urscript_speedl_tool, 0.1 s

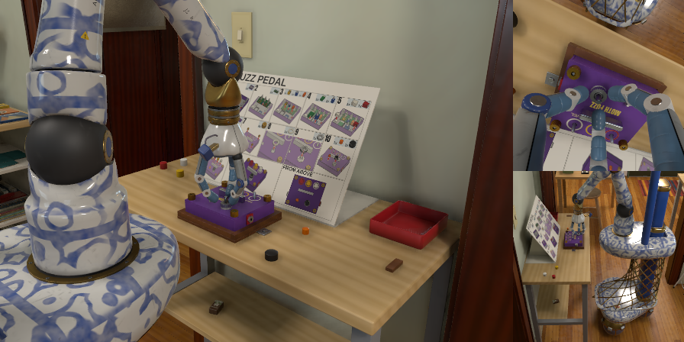R -61 361 868, 0 100 0, -67 0 74, 27, tips 0 -22 146, 19 11 146, -18 11 146. Base. Camera 432, 0 34 94, 100 0 0

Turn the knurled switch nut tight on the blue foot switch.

speedl(in_tool([0.003, -0.001, 0.056, 0.00, 0.00, -0.43]), a=5)
rq_move(206)
set_thumb([0.000, 0.000, 0.000])
set_index([0.000, 0.000, 0.000])
set_middle([0.000, 0.000, 0.000])
set_base([0.000, 0.000, 0.00])
